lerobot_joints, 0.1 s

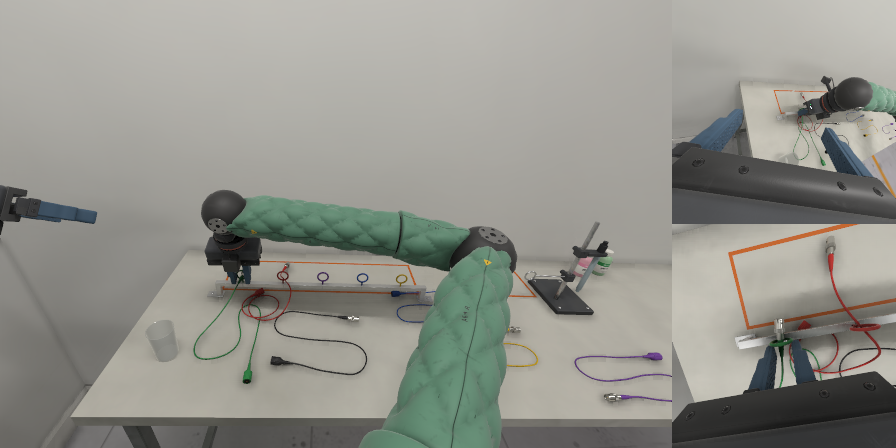R joints 95 36 -86 121 -96 93 83, 655 -33 70, 22 1 -98, 4 -100 0, 22. L joints 57 45 -10 144 77 -100 -127, 544 208 290, 67 -50 -56, -43 -87 25, 110. Torso joints 449. Camera 79 -223 554, 87 -5 -49, -3 -100 5
{"right_j1.pos": 94.8, "right_j2.pos": 35.9, "right_j3.pos": -85.8, "right_j4.pos": 121.3, "right_j5.pos": -96.0, "right_j6.pos": 92.5, "right_j7.pos": 83.1, "right_grip.pos": 20, "left_j1.pos": 56.9, "left_j2.pos": 45.1, "left_j3.pos": -10.1, "left_j4.pos": 144.1, "left_j5.pos": 77.5, "left_j6.pos": -99.5, "left_j7.pos": -126.6, "left_grip.pos": 100, "t1.pos": 448.9}

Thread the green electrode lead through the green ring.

{"right_j1.pos": 94.8, "right_j2.pos": 35.9, "right_j3.pos": -85.8, "right_j4.pos": 121.4, "right_j5.pos": -96.0, "right_j6.pos": 92.5, "right_j7.pos": 83.1, "right_grip.pos": 37, "left_j1.pos": 56.8, "left_j2.pos": 45.1, "left_j3.pos": -10.1, "left_j4.pos": 144.1, "left_j5.pos": 77.5, "left_j6.pos": -99.5, "left_j7.pos": -126.6, "left_grip.pos": 100, "t1.pos": 448.9}
